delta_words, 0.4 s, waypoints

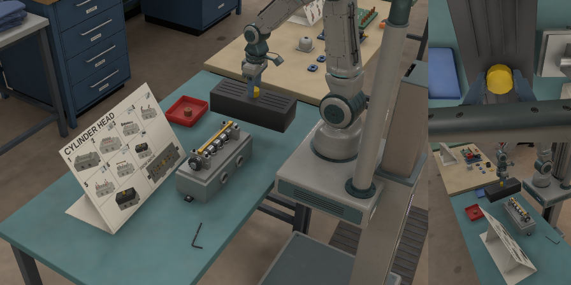R 139 948 1514, 0 100 0, -48 0 -88, 41. Camera 1144, 0 61 79, 100 0 0

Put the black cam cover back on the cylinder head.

R left 36 up 86 near 57 ccw 17 close 10
